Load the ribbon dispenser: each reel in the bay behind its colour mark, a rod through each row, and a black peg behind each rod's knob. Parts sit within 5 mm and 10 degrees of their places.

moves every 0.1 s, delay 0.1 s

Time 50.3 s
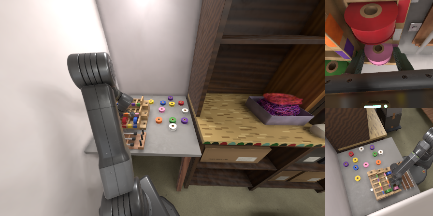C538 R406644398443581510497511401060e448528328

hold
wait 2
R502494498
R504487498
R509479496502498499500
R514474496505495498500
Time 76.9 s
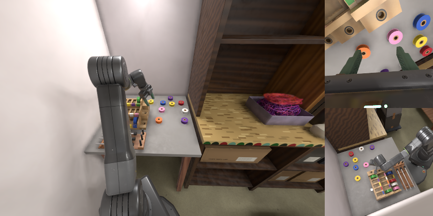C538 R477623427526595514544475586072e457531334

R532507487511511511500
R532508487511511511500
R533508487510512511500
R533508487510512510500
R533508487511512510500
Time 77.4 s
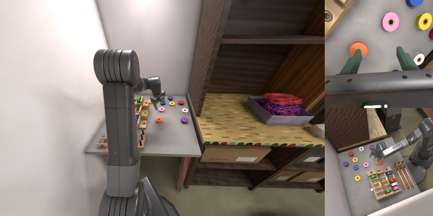C538 R495627420511595529568472568072e468525326

R533508487511511511500
R533508487511511511500
R533508487511512511500
R532509487510512511500
R533509488510511510500
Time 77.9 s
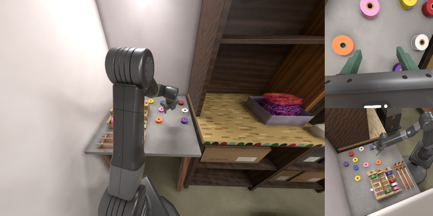C538 R515633413499587549588477542072e481524321

R533510488510511510500
R533510488511512511500
R532511488511512511500
R532512489510511511500
R528512491509510510500
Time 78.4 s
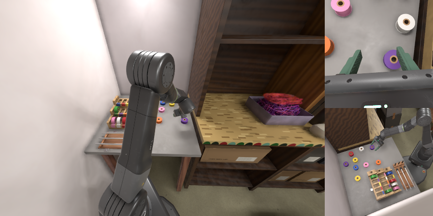C538 R532638408496576565597488520072e492526320

R522512492508509508500
R513508495506506505500
R505504497503503503500
R501501499
hold
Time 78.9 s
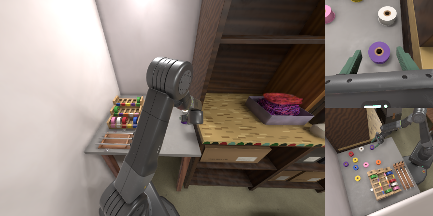C538 R542644404496567574600500506072e502530320

R499500499
hold
R499500500
R498502503503500500500
R498505506505500500500
R498511507507500501500
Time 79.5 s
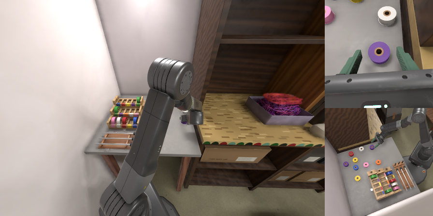C538 R542644405496566575600500506072e503531321

R498515508508500501500
R499518504506500500500
R500517501
R499511499
R499506499
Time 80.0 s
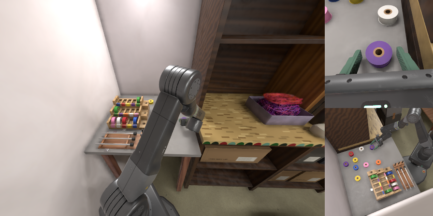C538 R542653408496558582600500506072e511537325

R499502499
hold
hold
R499500500500500500480
hold
hold
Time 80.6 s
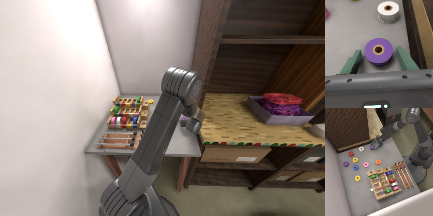C538 R542655408495558582600500506072e512538326

hold
hold
hold
R499499499501500500496
hold
hold
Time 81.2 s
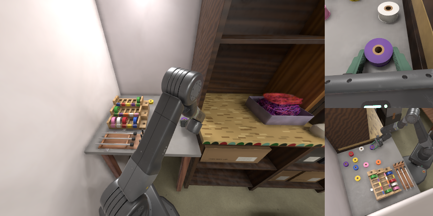C538 R542655408495557582600500506055e512538326

hold
hold
hold
R499499500
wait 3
R498495500499500501505
R494489500498501503500
R485482500495503506500
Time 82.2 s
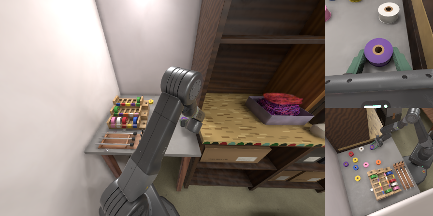C538 R541653408495558581600501505055e512538326

R475478501492505510500
R468478501490506512500
R464480502490506514500
R462482502490506514500
R461483502489506514500
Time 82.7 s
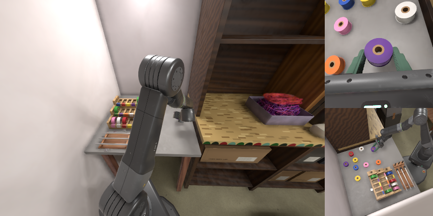C538 R526642409489568572597522494055e497529322

R461483501489507514500
R461484501489507515500
R460485502490507515500
R460485502490507514500
R459485501489506514500
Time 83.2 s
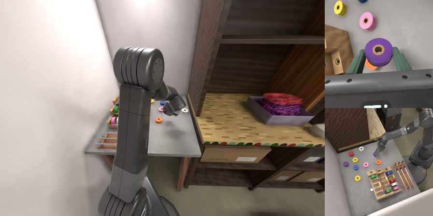C538 R505634410477577559586544475055e483523318

R459485502489506515500
R459486502490508514500
R459486502489508513500
R459486501488509511500
R460487502488510510500
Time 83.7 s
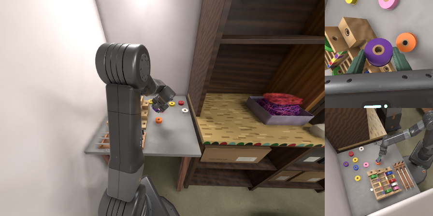C538 R482626412465581546568556454055e475521316

R460488502488511509500
R460489502487511508500
R459490502487511508500
R459490502487511508500
R459491502487511508500
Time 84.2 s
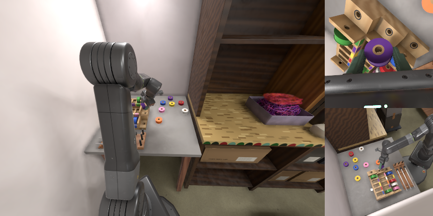C538 R458620413459585533545550426055e466521316

R459492502487511508500
R459493502487511508500
R459494502488511508500
R459496503488511508500
R459499503487511508500
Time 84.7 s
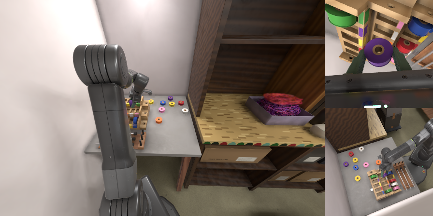C538 R436617415453586521521534408055e459523321

R460505503487510508500
R463511504488510508500
R471516504489510507500
R480518503490508506500
R490513501494505504500
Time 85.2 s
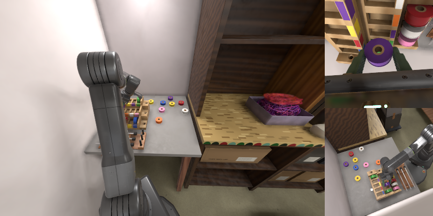C538 R419623418445583512501515401055e454527328

R497506500497503502500
R499502498
hold
R500499499
hold
hold
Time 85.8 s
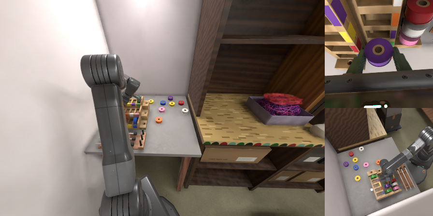C538 R417626418443582510497510401055e453530332

hold
hold
R501499498
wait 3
R500504499
R499510500
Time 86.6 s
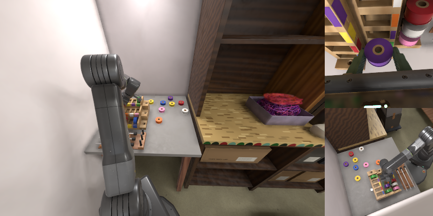C538 R417626418443582510497510401055e453530332

R499516501
R500517501
R500513500
R500507499501500500510
R500502498500500500504
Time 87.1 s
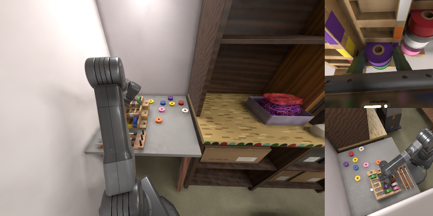C538 R417634419443582510497511401055e453533336

hold
R500499499
hold
hold
hold
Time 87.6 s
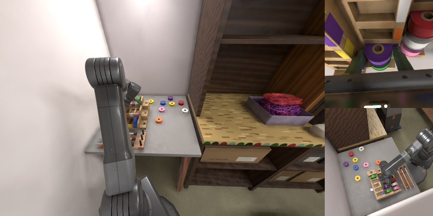C538 R417635419443582510497510401059e453533336

hold
R502492498
R505484497501500500500
R509478496504497499500
R511475495507494497500
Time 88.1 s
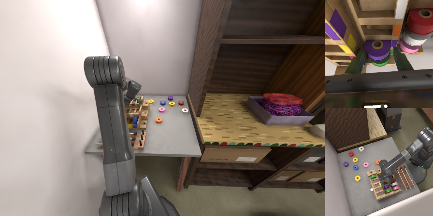C538 R419630418443582511498511401059e453531334

R514478495510491496500
R518483495513489495500
R521488495514488495500
R523491495514488495514
R523494495514488495500
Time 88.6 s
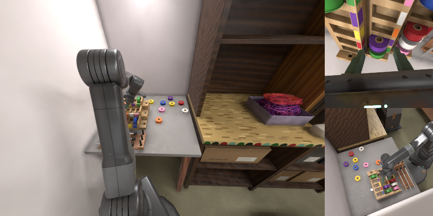C538 R429620416448583519521534408059e458524324

R523497495514488495500
R524498494514488495500
R524499494514488495500
R524500494514487495500
R524501495514488494500
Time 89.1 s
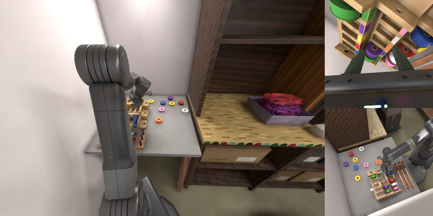C538 R443620414449581529544554428073e463522318

R523502495514488494500
R523502495515488495500
R523503495514488495500
R523504494514488494500
R522505495514488494500
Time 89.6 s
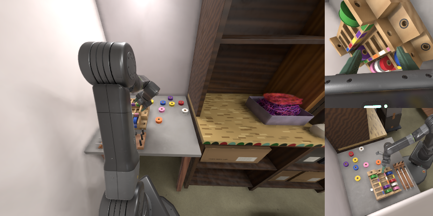C538 R454622412450577539562563454073e467520315

R523506495513488493500
R523507495513488491500
R523507494512489489500
R523508495512490488500
R523508495512491487500
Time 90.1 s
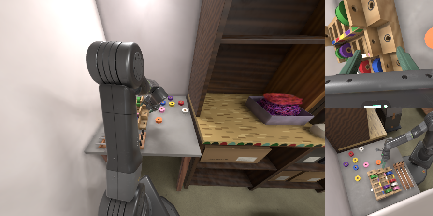C538 R468626409454575547581558488073e472520314

R522509495511491487500
R522509495511491487500
R522511495511491487500
R521512496511491487500
R520513496511491487500
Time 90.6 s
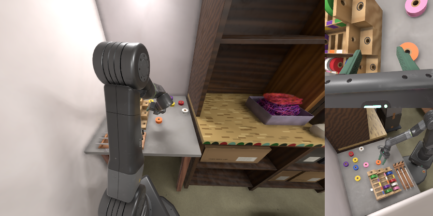C538 R480631408462574555592539511073e475520314

R519513496512491487500
R518515496512490487500
R516516497511490488500
R512517498510492488500
R508516498509493489500
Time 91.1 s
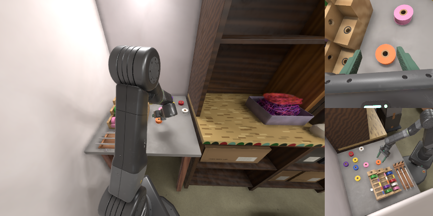C538 R490640406468569565594512533073e481523318

R504511498506495493500
R501505499504497497500
hold
hold
R500499499500500499500
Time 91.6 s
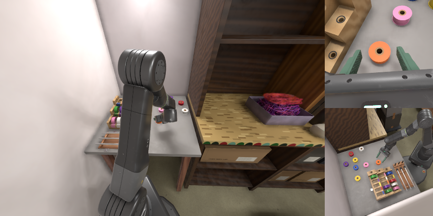C538 R491644406470567568592500540073e485525321

hold
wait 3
R499500500
R498500500
hold
hold
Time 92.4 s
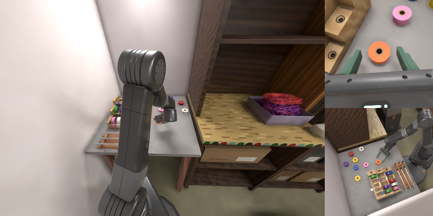C538 R491644406471567568592500540073e484525321

hold
R498501502502500501500
R497504505505500502500
R497511507507500503500
R497516506507500504500
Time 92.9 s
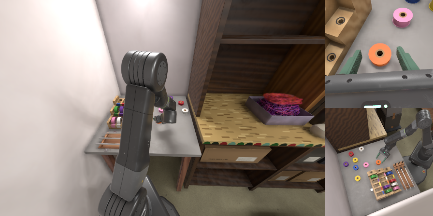C538 R491646408469563572592500540073e486526323

R498517503505500503500
R499516501503500501500
R499512499
R500507499
hold
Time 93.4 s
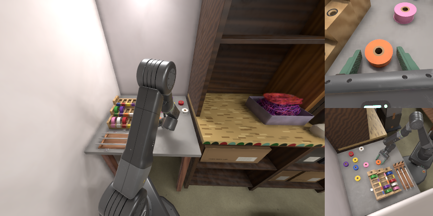C538 R490654409467557575592500539073e493533331

hold
R499499499500500500479
hold
hold
hold
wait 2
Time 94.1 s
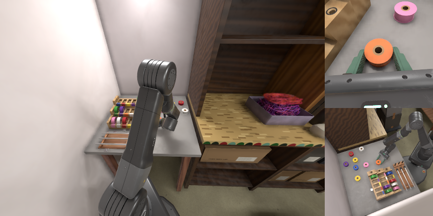C538 R490654409467557575592500540055e493534332

R500499499500500500496
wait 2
R499500499
hold
R499499499500500500505
R499495499499500501500
R499490499498501502500
R498484499494504505500
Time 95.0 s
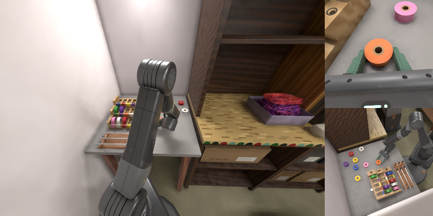C538 R490653409467558575592502539055e492532330

R498479499491507508500
R496476499489508510500
R495477499488508511500
R494478499487509512500
R492478499487509512500
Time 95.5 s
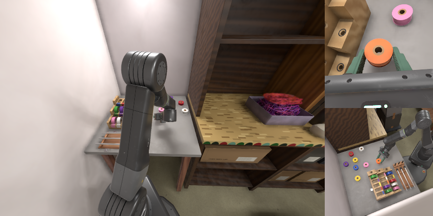C538 R489643409466565568594521527055e485526323

R489478500488509512500
R487479500488509512500
R486480501487509512500
R484481501487509512500
R482483501488509512500
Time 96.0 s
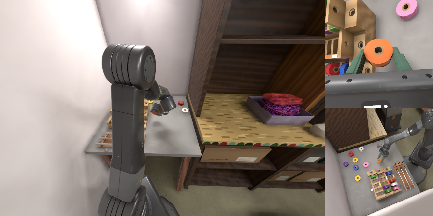C538 R483632409461572558589546503055e478522316

R481484501488509511500
R480486502487509511500
R478487502487509511500
R477489502487510510500
R477490502487511508500
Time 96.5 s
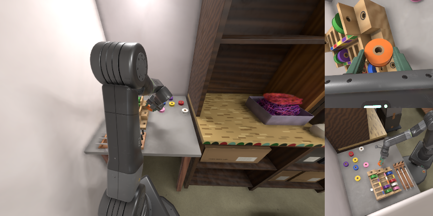C538 R472624411455576547576561475055e473520314

R477492502487511507500
R477494502487512507500
R476495503487512506500
R476496503487512506500
R476497502486512506500
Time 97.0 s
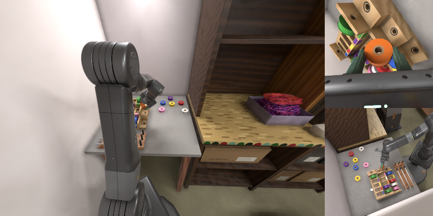C538 R460620413453580537558560445055e468520315

R476498502486512506500
R475499502486512506500
R476500503487512506500
R476501502487511506500
R476502502487511506500
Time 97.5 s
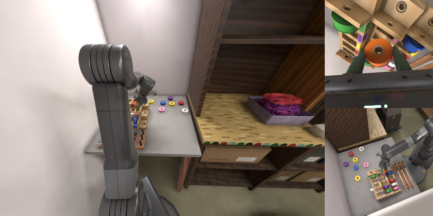C538 R446620415451583525534545418055e463523321

R476503502486512506500
R476504502486512506500
R477506503487512506500
R478507502487512506500
R481508502488511506500
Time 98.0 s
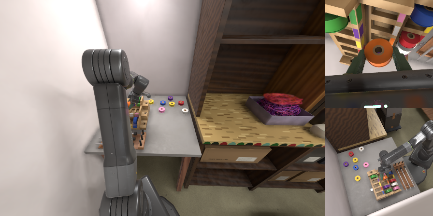C538 R434622416447583516512526404055e460526326

R485508501490509505500
R491506501494505503500
R497503499497502501500
hold
R500499499
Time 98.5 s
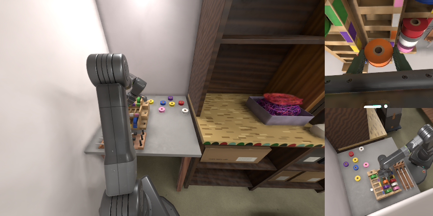C538 R427626418443582510498510401055e458529332

hold
hold
R500504499
R500510499500501500500
R500515500
R500516500
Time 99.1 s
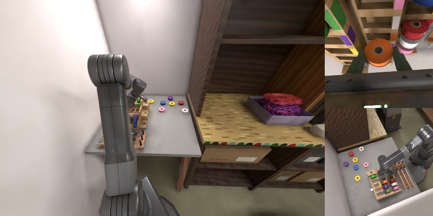C538 R427629418443582510497510401055e458530333

R500513500
R500507499500500500510
R500502499500500500504
hold
R500499500501500500500
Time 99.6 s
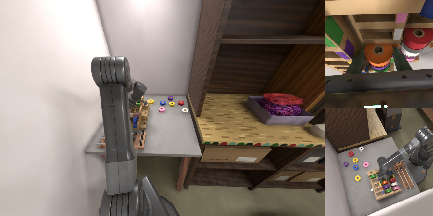C538 R427635418443581510497510401064e457532336

hold
hold
R500499499
hold
hold
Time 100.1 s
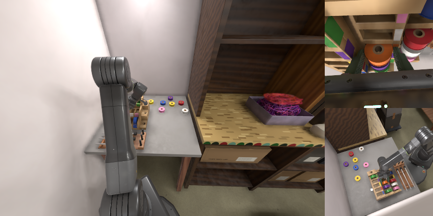C538 R427635419443581510497510401059e457532336

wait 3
R500498498
hold
hold
R500500499
R500499499
R502494498
R504487497
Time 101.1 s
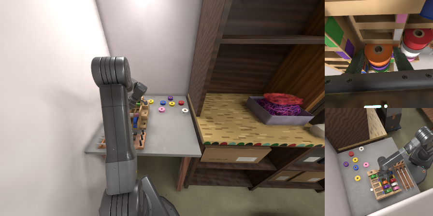C538 R427634418443581510497510401059e458532335

R507479496502498498500
R510474497504495496500
R512474497507492494500
R514478498510489492500
R517481499511487491500
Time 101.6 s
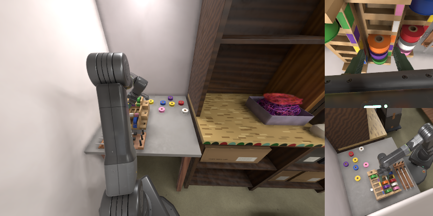C538 R433623417448584512507518402059e459527328

R520484501510487491514
R522487503510488491500
R524490504511488491500
R525493505511488491500
R525496506511488491500
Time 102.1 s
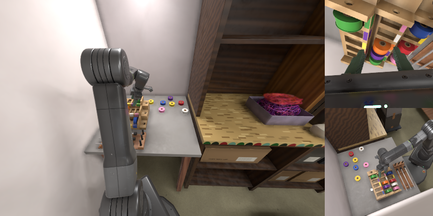C538 R443616419458589518532533411063e461525324

R525499506511488491500
R526500506511487491500
R525502507511487491500
R525504507510488491500
R524505507510488491500
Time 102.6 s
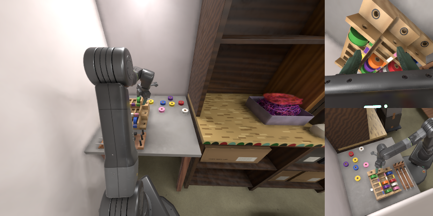C538 R457616423468591527558542430073e463524323

R524506508511488491500
R524507508511488491500
R523508507511488491500
R522509507511488491500
R522509508511488491500
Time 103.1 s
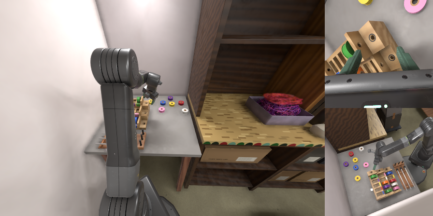C538 R472620429476588540580541457073e468525325

R522510508511488491500
R521511507511488491500
R520512507511488490500
R519512507511488490500
R519513507511488491500
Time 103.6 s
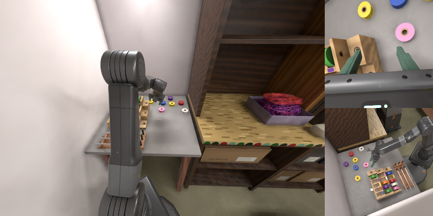C538 R484627434480583552594532486073e472527329

R519514507511488491500
R517515507511487491500
R515516506511487491500
R514516505511488491500
R512518505510488491500
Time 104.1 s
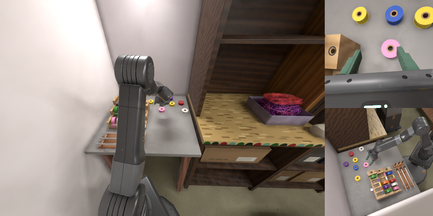C538 R492635438480575563598517511073e477531333

R509517504509489492500
R506515502508490493500
R502510500506493495500
R501504499503497498500
R500501499501499499500
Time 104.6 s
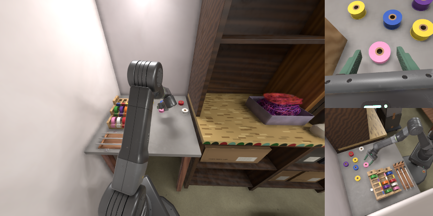C538 R497644440477567570595501530073e483536339

hold
R499499499
hold
R499499499
R498501502503500501500
R497504505505500502500
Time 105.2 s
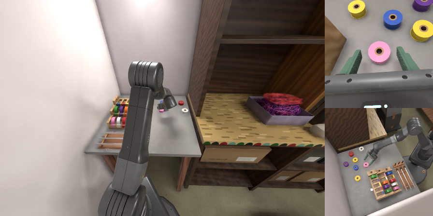C538 R497644441476566572595500531073e484537339

R497510506507500503500
R497515506508500503500
R499517503506500502500
R499516501
R499512499
